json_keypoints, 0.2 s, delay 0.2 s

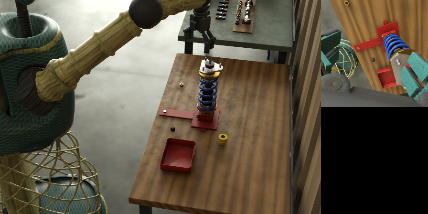R 770 114 348, 0 0 -100, 55 -83 0, 112. Base. Camera 279 -1698 1490, 13 77 -63, 98 -17 0
{"arm": {"points": [770.3, 114.7, 467.6, 734.0, 169.4, 347.4, 806.8, 59.3, 347.8]}, "base": [0.0, 0.0, 0.000]}

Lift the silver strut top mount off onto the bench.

{"arm": {"points": [788.7, 33.1, 480.5, 768.8, 95.8, 360.4, 807.2, -30.5, 360.7]}, "base": [0.1, 0.0, 0.000]}
